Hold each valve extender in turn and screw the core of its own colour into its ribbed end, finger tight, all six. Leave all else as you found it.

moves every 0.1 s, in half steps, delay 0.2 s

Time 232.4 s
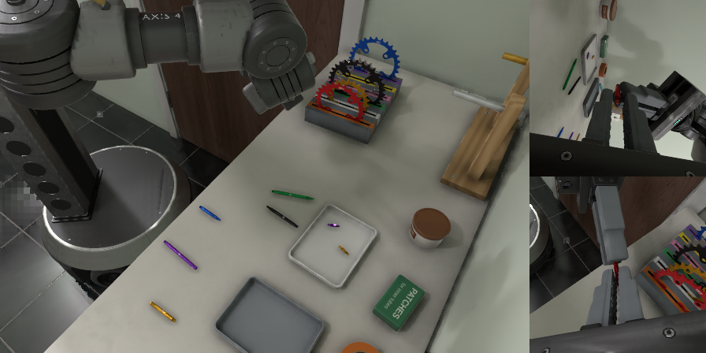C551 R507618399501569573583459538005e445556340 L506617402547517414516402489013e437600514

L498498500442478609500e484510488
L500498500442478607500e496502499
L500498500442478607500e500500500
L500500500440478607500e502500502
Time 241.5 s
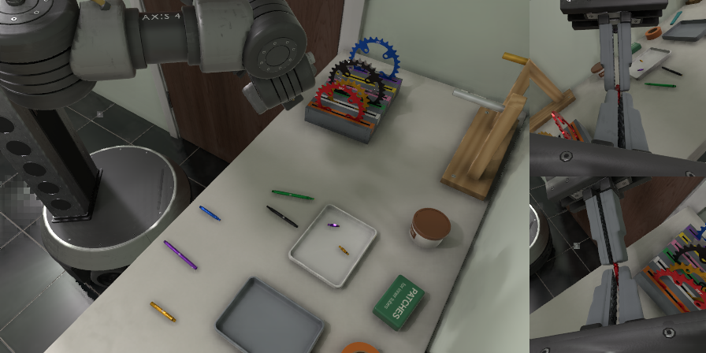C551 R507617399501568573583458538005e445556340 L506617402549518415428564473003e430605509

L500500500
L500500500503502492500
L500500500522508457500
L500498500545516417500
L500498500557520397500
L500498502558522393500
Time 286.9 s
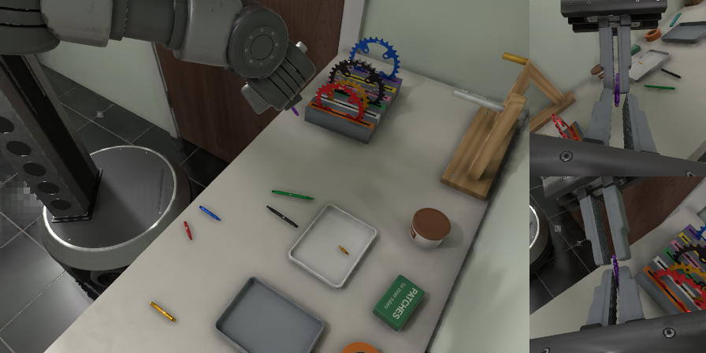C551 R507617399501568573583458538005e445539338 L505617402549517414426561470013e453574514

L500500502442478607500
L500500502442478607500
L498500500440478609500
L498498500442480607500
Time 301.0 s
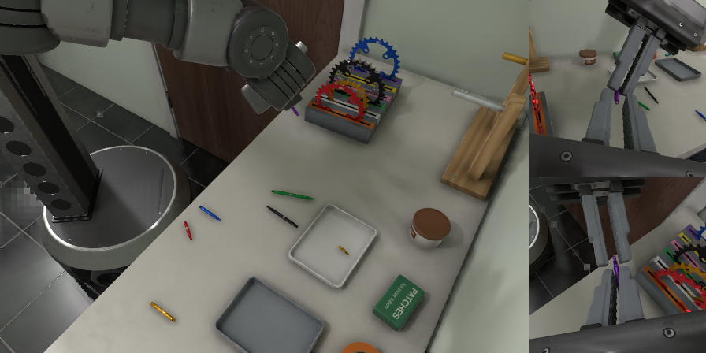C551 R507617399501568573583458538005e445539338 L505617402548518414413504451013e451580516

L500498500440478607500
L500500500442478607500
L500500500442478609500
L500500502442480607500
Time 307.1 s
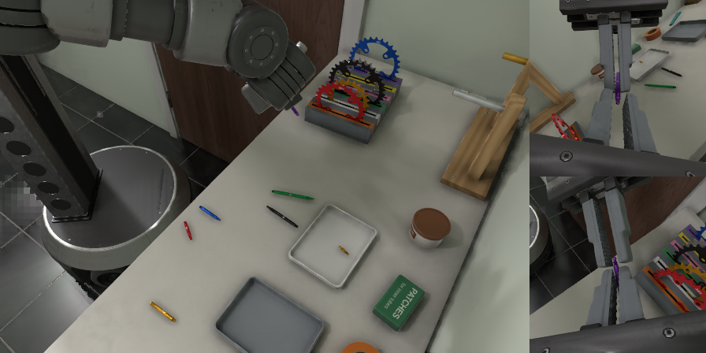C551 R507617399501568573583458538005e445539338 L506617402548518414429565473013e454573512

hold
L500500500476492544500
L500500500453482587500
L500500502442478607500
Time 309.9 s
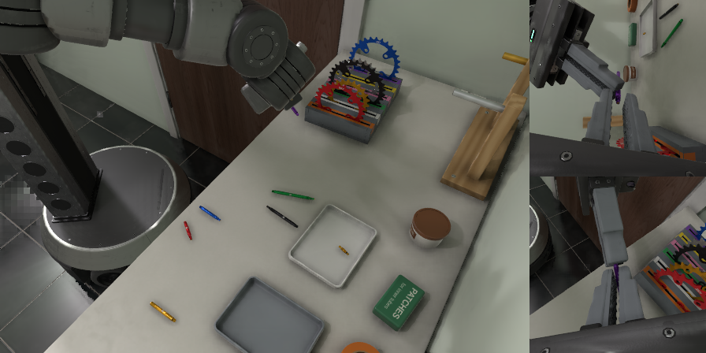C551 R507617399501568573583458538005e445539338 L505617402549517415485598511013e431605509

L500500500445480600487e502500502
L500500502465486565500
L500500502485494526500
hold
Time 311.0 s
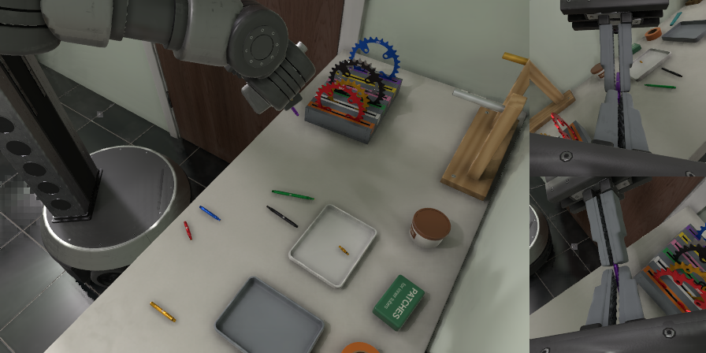C551 R507617399501569573583458538005e445539338 L505617401549518414428564473003e430605509

hold
hold
R500506502
R503510504500500500487
R503508504
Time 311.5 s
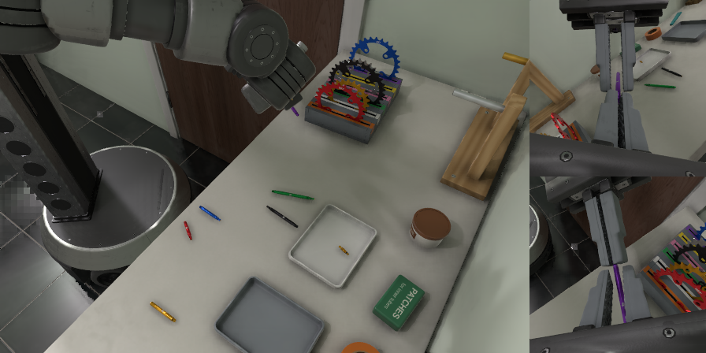C551 R507617399501569573583458538013e445539338 L505617401549518414428564473003e431605509

hold
R500502502 L498496500
hold
hold
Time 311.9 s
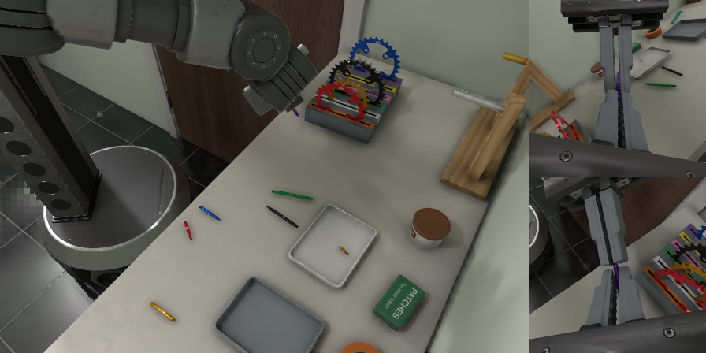C551 R507618399501568573583458538005e446540339 L505617402549519415428564473003e431605509

hold
L500496498522510457500
L498496498545518415500
L498496500556522395500
L498496500556522393500
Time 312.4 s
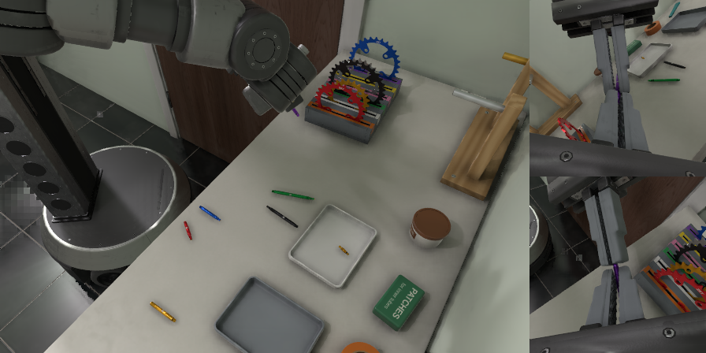C551 R507618399501568573583458538005e446540339 L506617402549518415449585489003e433603511

L498496498556524393500
L498496498558522393500e539456517
L500496498556522395500
L498496498556522393500
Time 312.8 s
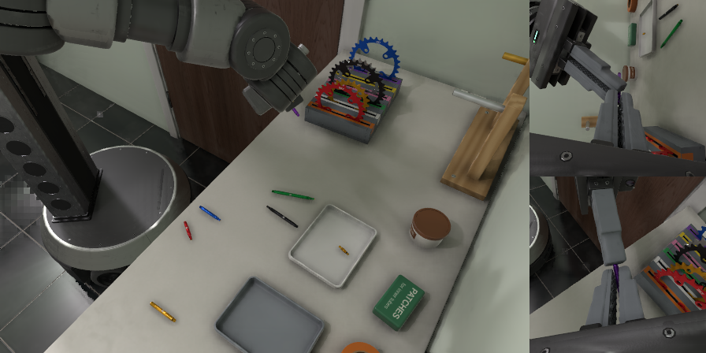C551 R507618399501568573583458538005e446540339 L505617402549518415523592532003e441596516

L498498500558522393500e535452503
L498496500558522393500
L500496500556522395500
L498498498556522393500e527446488
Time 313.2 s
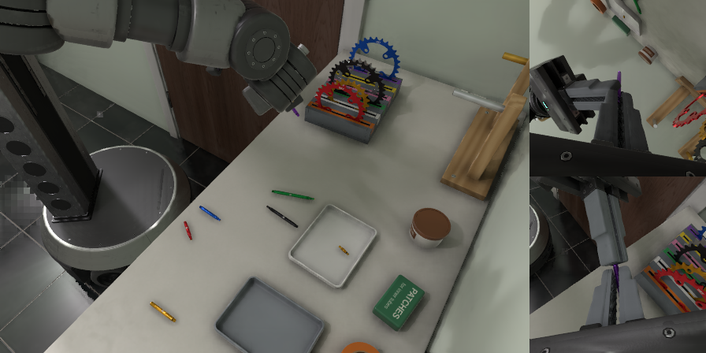C551 R507618399501568573583458538005e446540339 L505617402549517414580531552003e448587517

L498498498558522393500
L498496498558522393500
L500496498558522393500e510466486
L498496498558522391500e505482491
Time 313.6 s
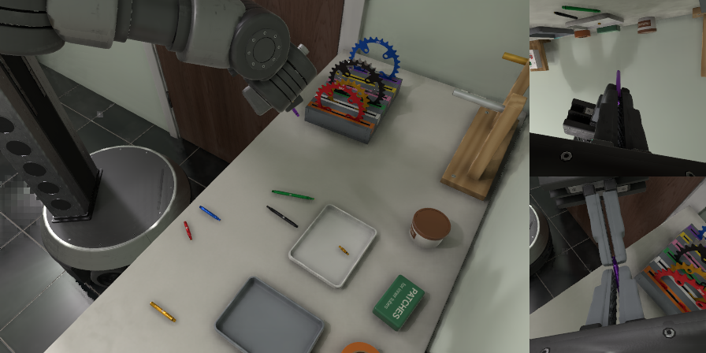C551 R507618399501568573583458538005e446540339 L505617402548517414579449534003e453576514

L498496500556522393500e502494498
L500498500556522393500e498502502
L500498500556522393500e500502500
L500498498558522393500e500500500
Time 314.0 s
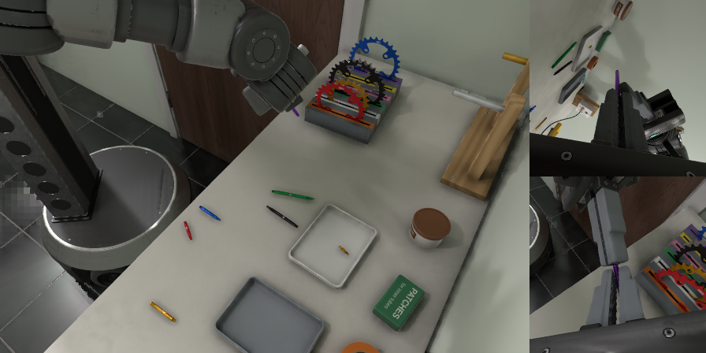C551 R507618399501568573583458538005e446540339 L505617402548518414530405497003e453574513

L500496498558522393500e500498500
L500496500556522393500e500500500
L498496500554522394500e500502500
L500496500556522391500e498506502
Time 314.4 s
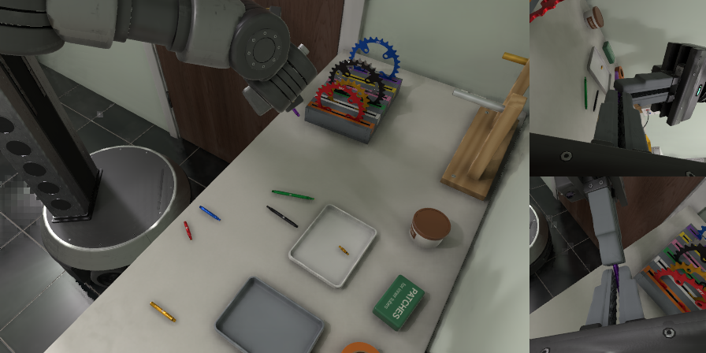C551 R507618399501568573583458538005e446540339 L506617402547519414447428455003e453573513

L500496498556522393500e500502498
L500496500556522393500e500500498
L498496500556522393500e500502500
L498496500556522393500e500502500
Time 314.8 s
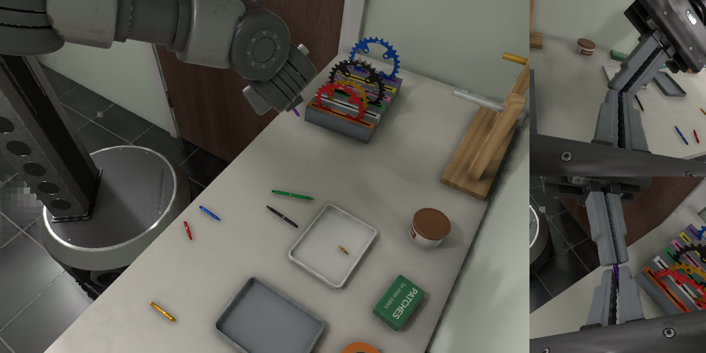C551 R507618399501568573583458538005e446540339 L506617402548519414413496450003e453574513

L498498500556522393500e501498496
L500498498556522393500
L500498498556522393500
L500498498553520400500
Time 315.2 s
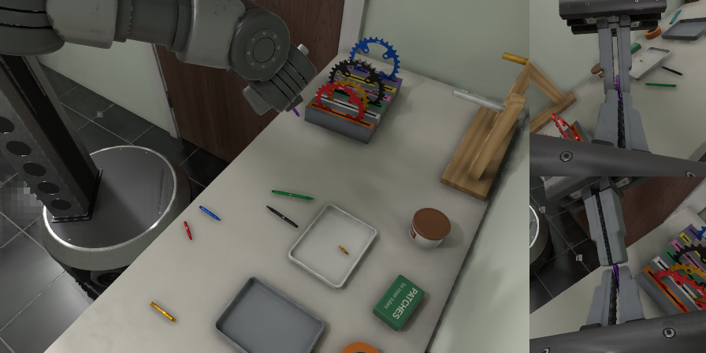C551 R507618399501568573583458538006e446540339 L506617402549518414442580484003e454572511

L500498500535512435500
hold
L500498502501500496500
hold
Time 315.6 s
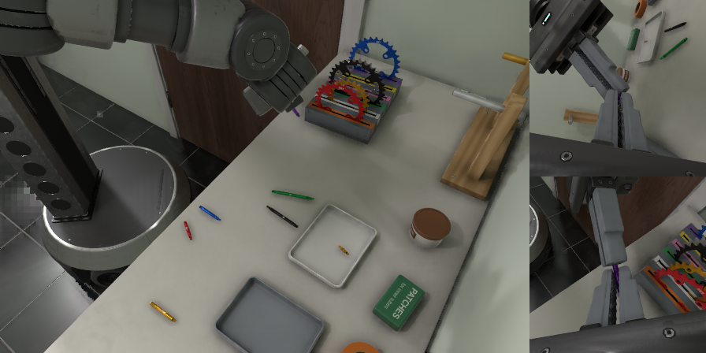C551 R507618399501568573583458538005e446540339 L506617401549518415485598512003e455566507

L500498500500500500517
hold
hold
hold
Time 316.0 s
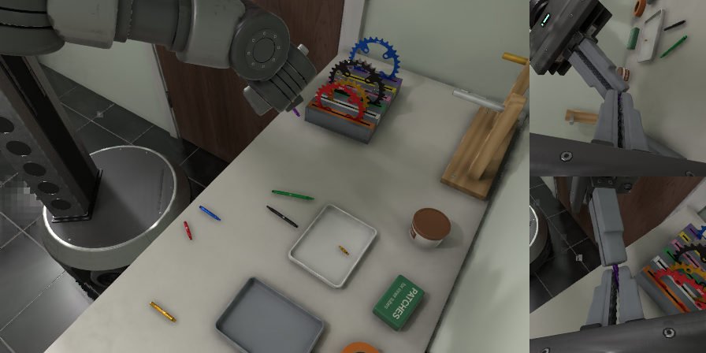C551 R507618399501568573583458538005e446540339 L506617401549518415485598512003e455565507

hold
hold
R500500498
R502504482
R503508459498502500500
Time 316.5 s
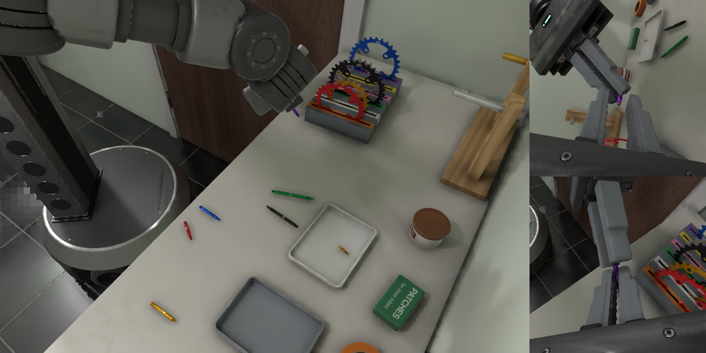C551 R507619399501569573583458538005e446540339 L506617401549518415485598512020e455565507

R493512436497508506500
R479516420492520515500 L498500500497500505500
R468518412482546533500 L495498505482494533500
R460520413472572546500 L491496509466488563500
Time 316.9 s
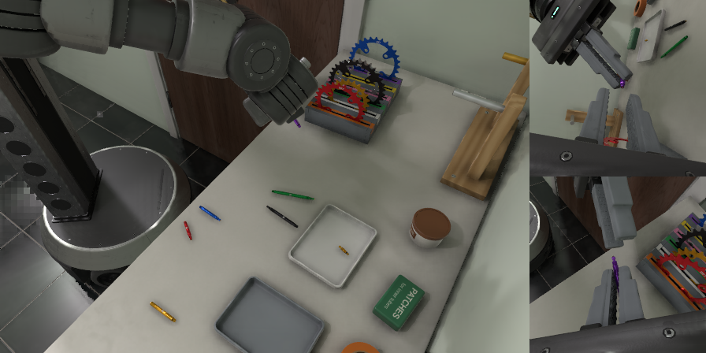C551 R507620392502569572584460536005e444540338 L506617401549518415485598512020e455565507

R459516423471586550500 L493494511455482583500
R460516431470594548500 L495496509448480592500
R461516437474600544500 L497496506446480596500
R463516438477602537500 L499498504448482596500
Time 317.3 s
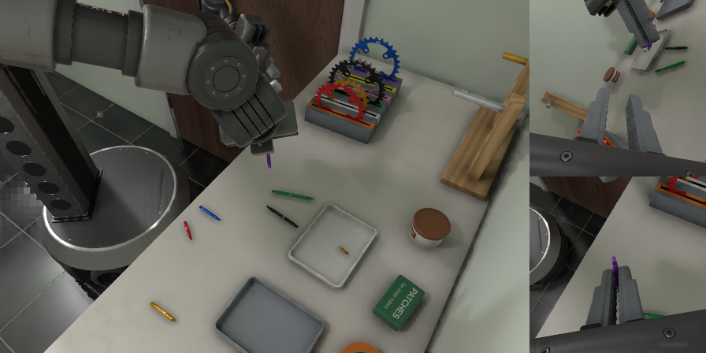C551 R500624374510582557599490498005e434539329 L504617403549518415450586489020e455570512

R464518440478606529500 L497498505448482594500
R462518443479608521500e463498479 L496498503448482594500
R460518443482610515500e464500485 L499498504448480596500
R460518443485610506500e472504484 L498498502446480596500
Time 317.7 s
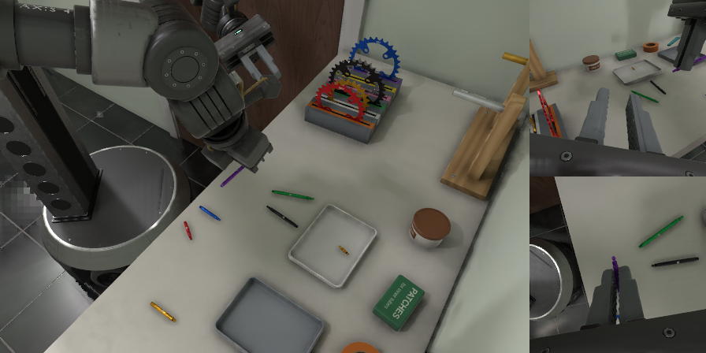C551 R491628359519594527565508424005e423539322 L504616404548518414413516454020e451583520

R460522441486610498500e474508485 L498500502448480594500
R457526437487610492500e478510487 L498500502448482594500
R450532430490610485500 L498498502446482596500
R446538427491600479500 L498498502448482596500
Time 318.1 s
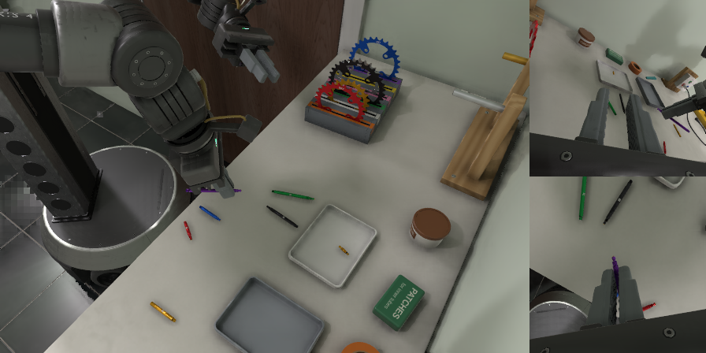C551 R484632348526597501502501400005e418539319 L503616404548518414430449450020e446590521

R446546429494568483500 L498498500448480596500
R451552436497532490500 L498498500448480596500
R466550454 L498500500448480594500
R480544474500502500500 L500498502450482592500
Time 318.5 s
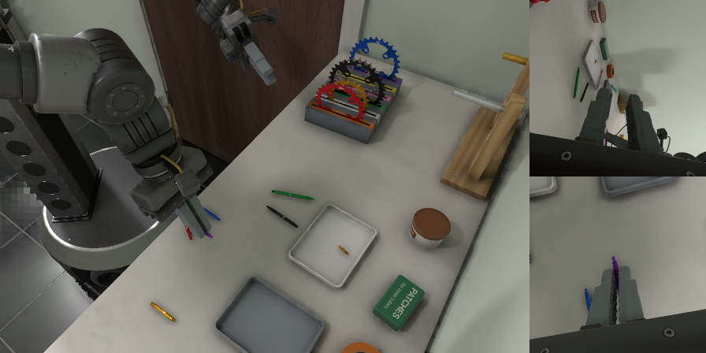C551 R472641332530592475437500423005e409544316 L503616404548518414498402479020e437602518

R493528493 L500500502453484585500
R498512500500500500510 L501500504460486574500
R500502502500500500508 L498500502476490546500
L500498500492496515500
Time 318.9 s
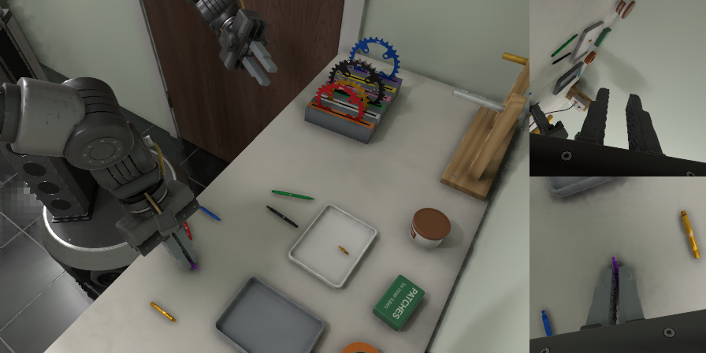C551 R469649327529592475435500424005e408546315 L503616404547517414558420516020e429607513

hold
hold
L500500502500500500500
hold
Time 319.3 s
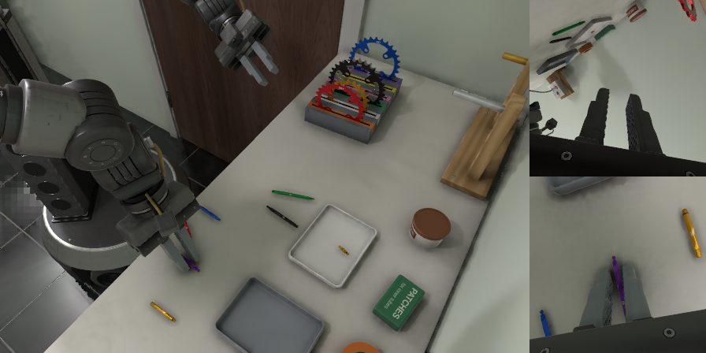C551 R469649327529592475435500424013e408546315 L503615404548517414567429523020e429608512

hold
hold
R512478500
R531458502
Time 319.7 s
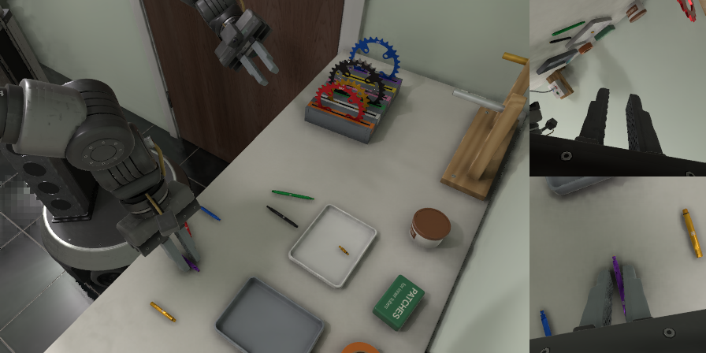C551 R469649327529592475435500424013e408546315 L503616405548517414567429523020e429608512

R559448504498502498500
R586454506497504496511e562486524
R608464507495506495500e583486535
R624472507493508495500
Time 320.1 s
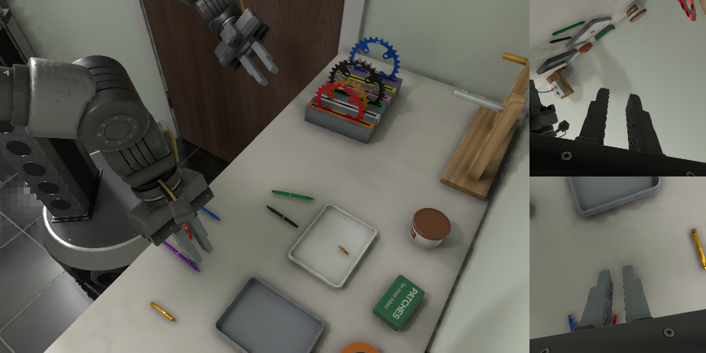C551 R479640328530592474434500425013e414544318 L503615405548517414567429523020e429608512

R626482507493510495500
R626490507493510493500
R626498507493508493500
R622508506493508493500
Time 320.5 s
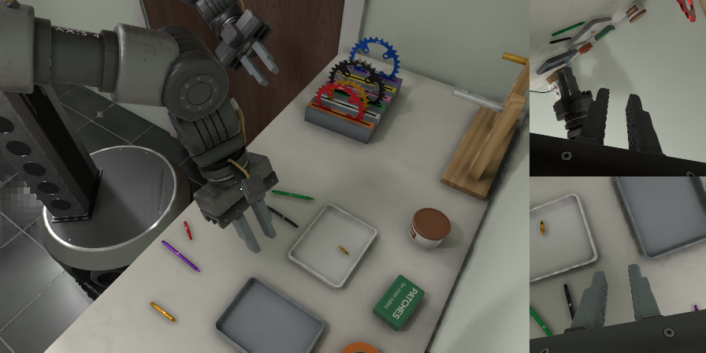C551 R505636329532589468429500429024e434543329 L503616405548517414567429523020e429608512

R609518503495506495500
R587528502495504497500 L500500500
R561532500
R534532495
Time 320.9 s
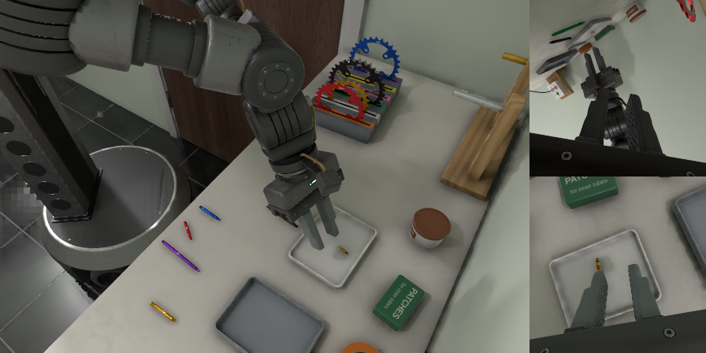C551 R526638330533587464427500432024e448547342 L503616405548517414567429523020e429608512

R515522494
hold
hold
hold
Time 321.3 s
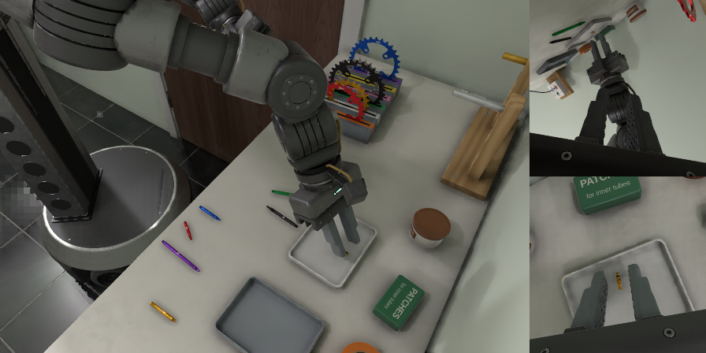C551 R533644330533587463426500432024e455554353 L503616404548517414567429523020e429608512

R502506500500500500489
R506512497
R508516497
R506514497
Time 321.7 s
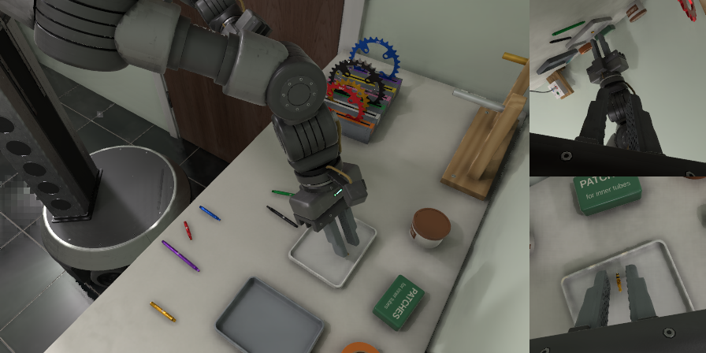C551 R533645330534587463426500432013e455554353 L503616405548517414567429523020e429608512

R502510498
R500506500
R500504500
hold
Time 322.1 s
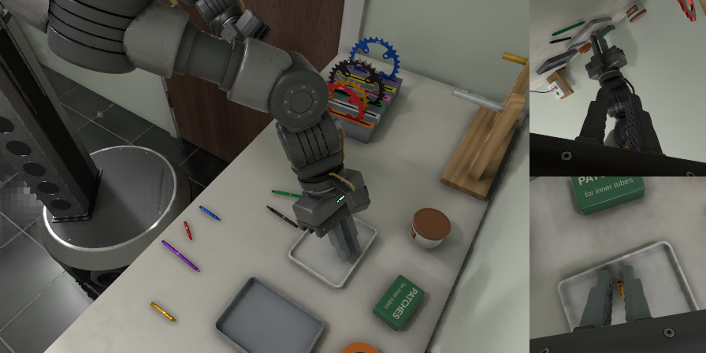C551 R534647329533587463426500432013e456557356 L503616405548517414567429523020e429608512

hold
R500500500500500500487
hold
hold
hold
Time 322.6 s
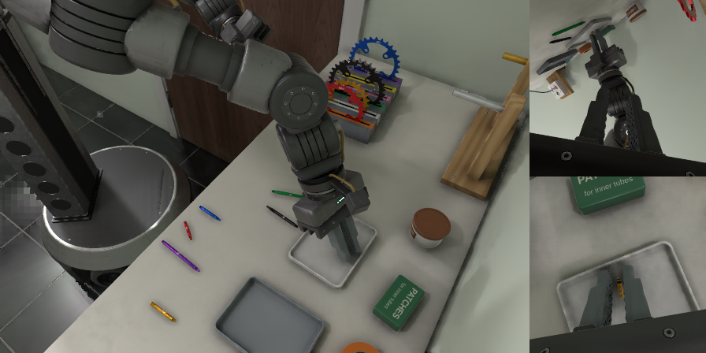C551 R534648329533587463426500432013e457558356 L503616405548517414567429523020e429608512

hold
hold
R495476511 L500502502490496517500
R491452521500502498500e490454471 L502504502484494530500e493504495
R482434543503504494500 L500502502487496524500
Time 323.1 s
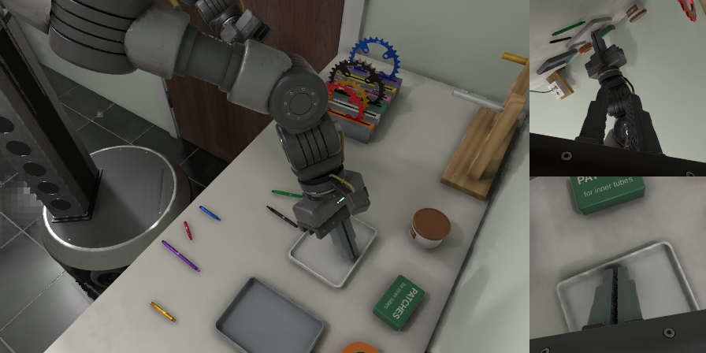C551 R534648329533587463426500432003e457558356 L503616405548517414567429523020e429608512

R470432565509508489500
R463434586514512482500 L498500502498500502500
R459438600519516475500
R456446607522518471500 L500500500
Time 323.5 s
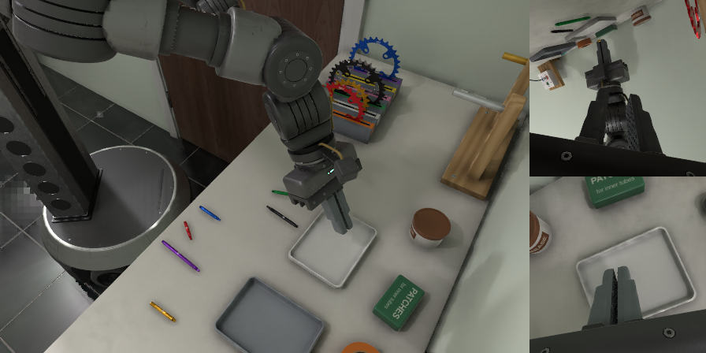C551 R531636337536586464425505435003e452548348 L503616405548517414576442530020e428609511

R455452611526520470500e476484475
R453458615528520470500
R453460617528520472500
R455468615527518476500
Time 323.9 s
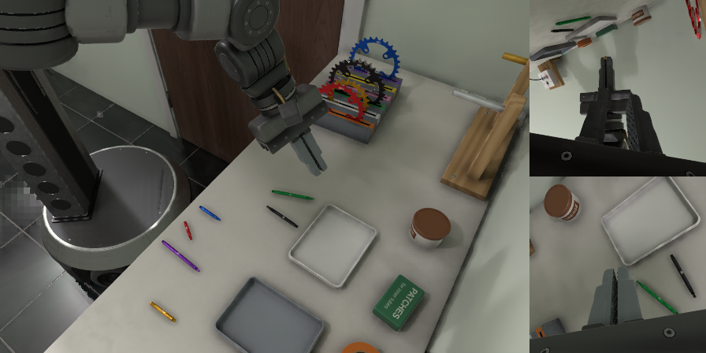C551 R521625358549582472421529447003e446543339 L503616405547517414576443530020e428609511

R457472615523514479500e533498536
R462480604516510486500e550478554
R470486589511506492500e556462567 Le500498502
R477494570e554460567
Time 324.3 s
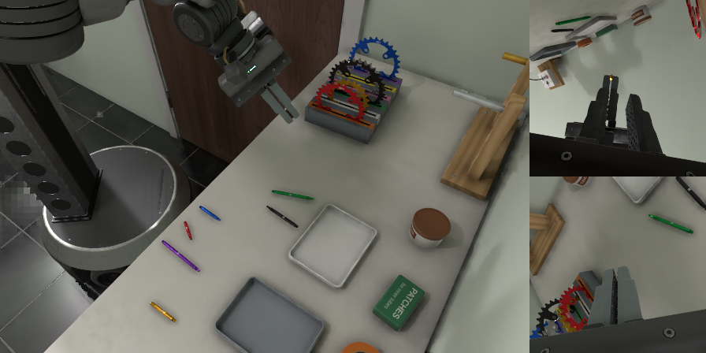C551 R511617382561577480422552464003e448543342 L503616405548517414576442530020e428609511

R483500551e541466561
R494498527e525474539
Re508494513
R498500500
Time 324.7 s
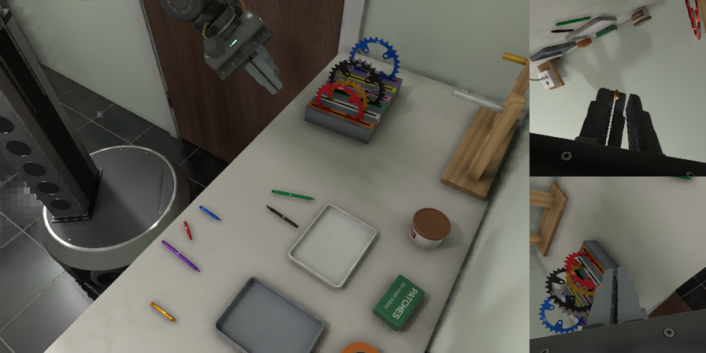C551 R506615397563576482424557469003e458535355 L503616405548517414576443531020e428609511

hold
hold
hold
hold
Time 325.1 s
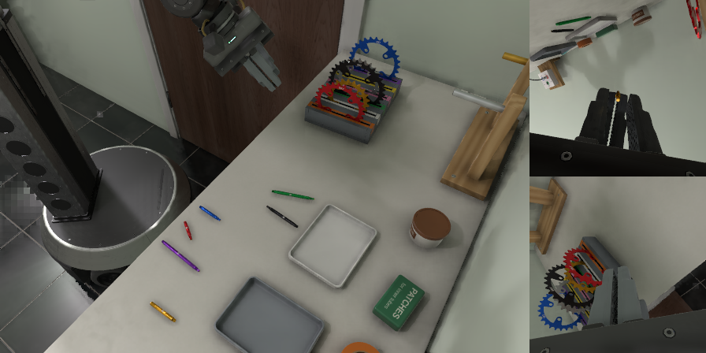C551 R506616398563576482423556469003e459534357 L503616405548517414576442530020e428609511

L503500494500500500493
L506500487e511486494
L506500487e516484496
L507500491e512488498
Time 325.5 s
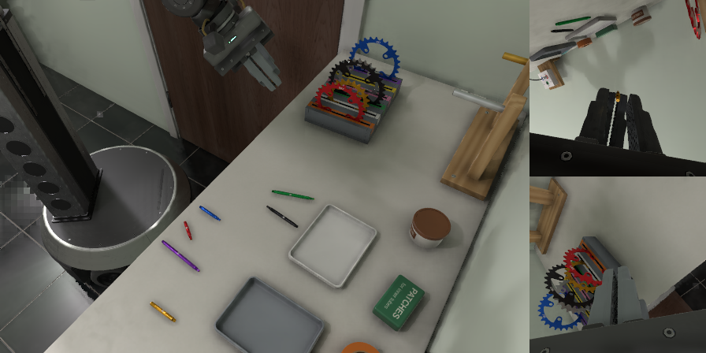C551 R506615398563576482423556469003e459534357 L503616405548517414576443531020e428608511

Le506492497
L501500496
hold
hold
